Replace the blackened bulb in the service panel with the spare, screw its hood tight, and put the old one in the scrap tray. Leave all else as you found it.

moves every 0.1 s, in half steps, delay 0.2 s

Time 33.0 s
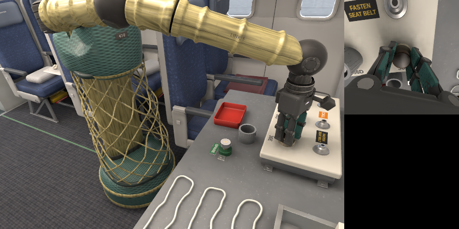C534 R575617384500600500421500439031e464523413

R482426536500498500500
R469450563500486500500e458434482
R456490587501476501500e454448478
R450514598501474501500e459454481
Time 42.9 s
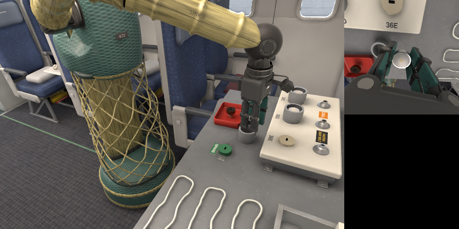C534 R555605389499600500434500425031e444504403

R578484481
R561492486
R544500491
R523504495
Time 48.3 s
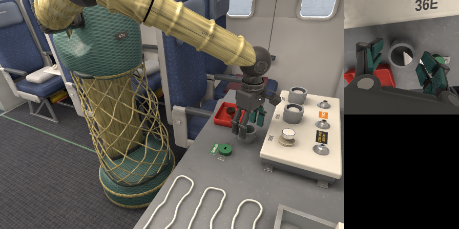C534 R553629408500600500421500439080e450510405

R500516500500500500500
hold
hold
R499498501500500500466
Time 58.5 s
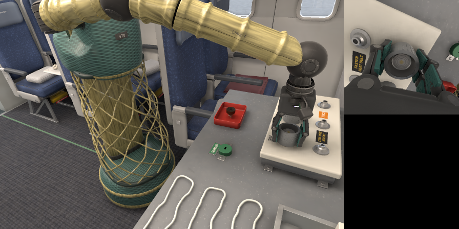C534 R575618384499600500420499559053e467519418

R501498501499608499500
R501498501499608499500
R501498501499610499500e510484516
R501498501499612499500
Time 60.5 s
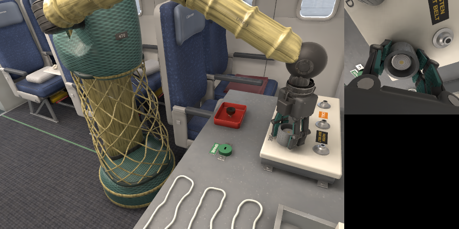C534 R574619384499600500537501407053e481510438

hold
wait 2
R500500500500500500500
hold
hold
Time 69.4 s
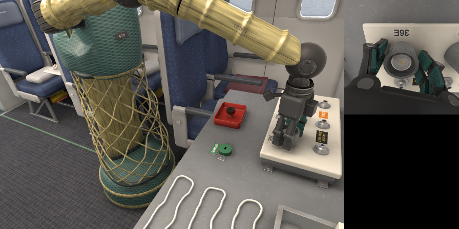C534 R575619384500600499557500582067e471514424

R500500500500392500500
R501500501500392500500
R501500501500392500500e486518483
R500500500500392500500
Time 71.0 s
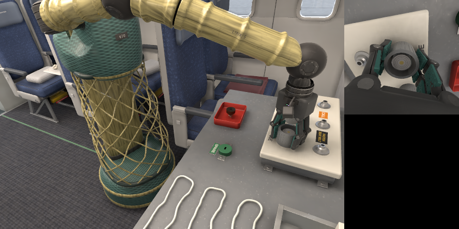C534 R575619384500600500459500591053e468518419

R500502500500600500500
R500502500499600499500
R501502501500600500500
R501502501500600500500e510492516
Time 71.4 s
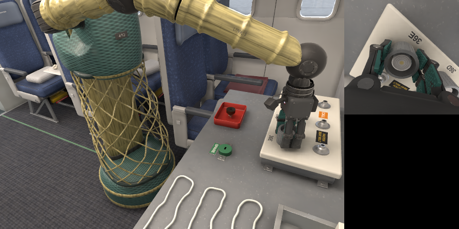C534 R575619384500600500532500595053e470516422

R501502501500600500500
R501500501501600499500
R501500501500600497500
R501500501500600497500
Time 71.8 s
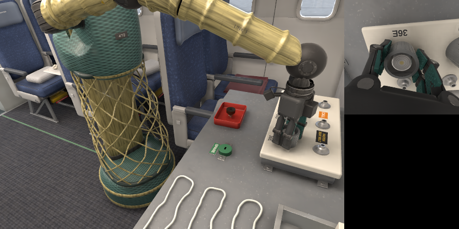C534 R575619384499600500588500548053e473514426

R501500501501600499500
R503500503501600499500e509492519
R503500503500598497500
R503500503500586497500
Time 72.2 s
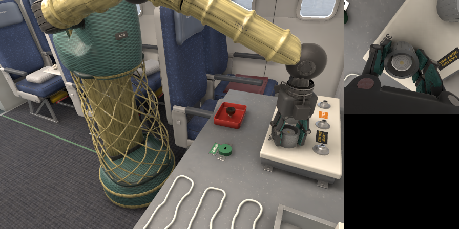C534 R574619384499600500597501476053e476512430

R503500503500574497500
R503500503499562499500
R503500503499550499500
R503500503500540497500
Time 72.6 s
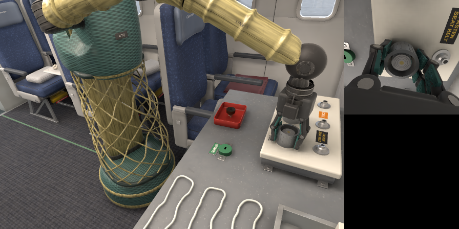C534 R574619384499600500569501427053e478511434

R503500503500532497500
R503500503499526499500
R503500503499524499500
R503500503499524499500e499496501
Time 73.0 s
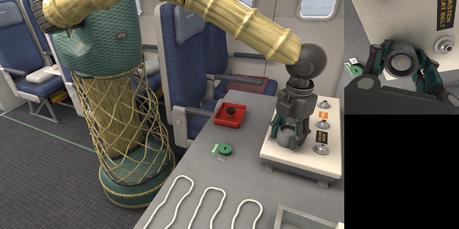C534 R574619384499600500548501413053e480510436

R503500503499524499500
R503500503499524499500
R503500503499524499500
R504500504499518499500
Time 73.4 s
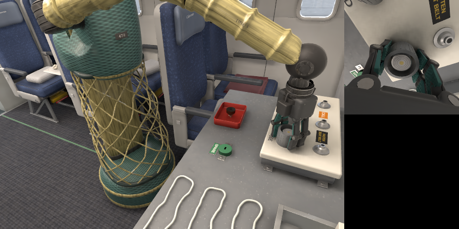C534 R574619384499600500533501406053e480510436

R503500503499512499500
R500500500500498500500
hold
hold
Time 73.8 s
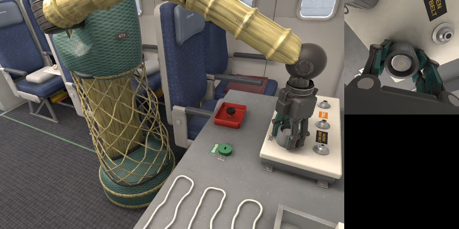C534 R574619384499600500527500404053e480510437

hold
hold
R500500500500498500526
hold
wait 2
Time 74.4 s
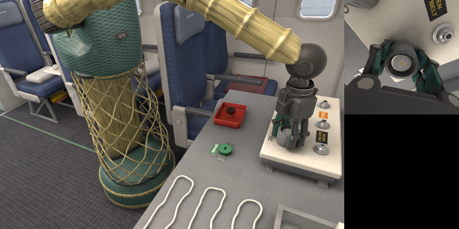C534 R574619384499600500528500404058e480510437

R499492501
R499474501
R501450501500500500506
R500426503501500499500
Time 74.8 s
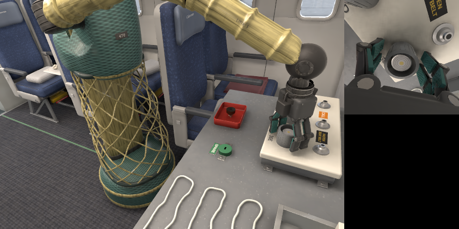C534 R574618384499600500528500404079e480509437

R494412506501500499518
R481410509
R471418516500500500527
R470426518
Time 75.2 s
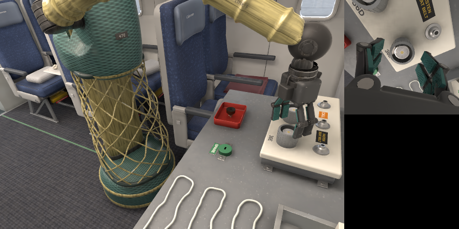C534 R573603384500600500528500404079e476496439

R471438516500500500531e471434511
R479454512e477454505
R484468507e484470504
R493484504
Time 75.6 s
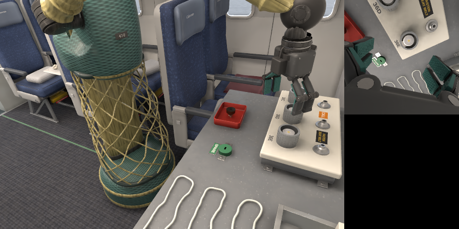C534 R567588388501600500528500404112e471481442

hold
hold
hold
hold
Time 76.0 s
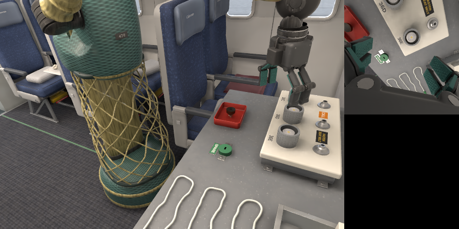C534 R566585389500600500528500404112e470479443

hold
hold
hold
hold
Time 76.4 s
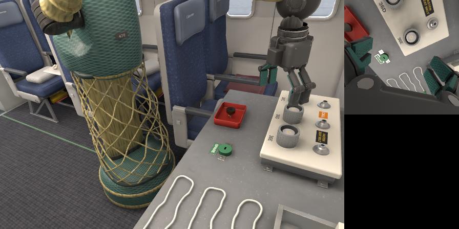C534 R566585389500600500528500404112e470479443

hold
hold
hold
hold
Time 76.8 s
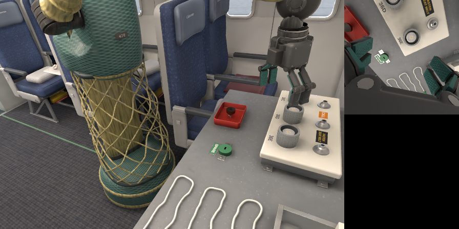C534 R566585389500600500528500404112e470479443

done
